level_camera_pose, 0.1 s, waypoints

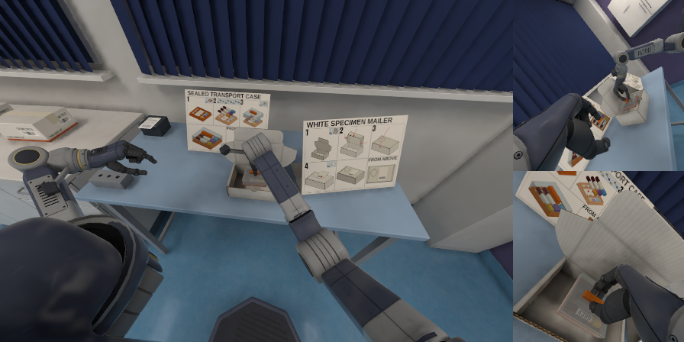R -1 501 476, 0 100 0, 12 0 99, 8, tips 16 34 124, 24 57 126, 7 57 125, -10 43 56, -22 42 51. L -353 392 392, 56 78 27, -71 62 -33, 23, tips 15 -20 124, 15 -73 125, 6 -43 74, -10 -41 66, -21 -39 60. Base. Head 19 46. Camera 598, 0 73 69, 100 0 0
R500625369500600500512500599008t500500500i500500500m500500500r500500500l500500500 L412598348556578527429562467023t500500500i500500500m500500500r500500500l500500500 B500500500 E500500

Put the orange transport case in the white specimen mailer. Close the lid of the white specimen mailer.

R500630369500600500513500599000t503527489i497486494m498488494r500499500 Lt500501500i499500500r500501500 E502503
